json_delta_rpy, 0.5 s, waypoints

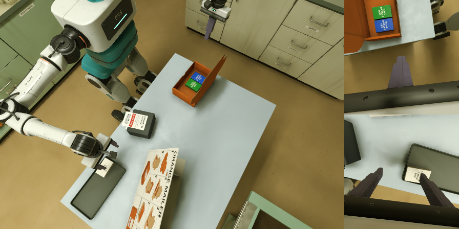R 357 -521 84, 0 0 -100, 4 -100 0, 98. L 491 228 183, -3 -20 -98, -99 13 0, 0. Base. Camera 681 -493 955, -18 31 -93, 88 47 -1

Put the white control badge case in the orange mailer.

{"right": {"position": {"x": -11.1, "y": -55.1, "z": -20.2}, "rotation": {"roll": -0.3, "pitch": -0.1, "yaw": -2.0}}, "left": {"position": {"x": 0.1, "y": 0.2, "z": -0.2}}}
